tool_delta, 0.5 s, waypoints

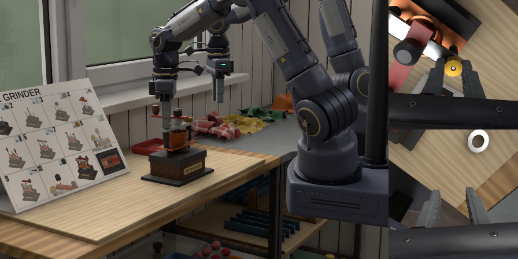R 71 309 1840, 0 100 0, -22 0 97, 33. L -76 343 1643, -1 100 0, -5 0 -100, 22. Base. Camera 520, 0 22 98, 100 0 0

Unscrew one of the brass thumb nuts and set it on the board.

R500500500 L501500500499500376478 B500500500
